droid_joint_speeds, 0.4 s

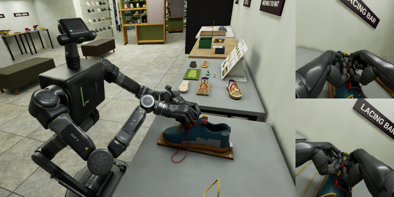R joints 59 12 -54 103 -9 -77 62, 621 9 121, 59 12 -80, 81 -4 59, 0, tips 18 37 106, 19 55 107, 7 43 67, -10 42 60, -22 41 54. L joints 46 28 -37 95 60 -24 47, 618 24 119, 20 -92 -35, -94 -8 -34, 0, tips 18 -39 105, 21 -53 108, 6 -45 63, -10 -42 56, -22 -42 51. Torso joints 203. Base. Camera 668 -660 607, -31 82 -47, 94 32 -6

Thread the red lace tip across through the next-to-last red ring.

[0.00, 0.00, 0.00, 0.01, 0.00, -0.01, 0.00, 0.94, 0.000, -0.002, 0.000, 0.000, 0.004, -0.002, -0.002, -0.002, 0.007, 0.000, -0.003, 0.010, 0.000, 0.002, 0.005, 0.00, 0.00, 0.00, 0.00, 0.00, 0.00, 0.00, 1.00, 0.000, 0.000, 0.000, 0.000, 0.000, 0.000, 0.000, 0.000, 0.000, 0.000, 0.000, 0.000, 0.000, 0.000, 0.000, 0.000, 0.000, 0.000, 0.000]
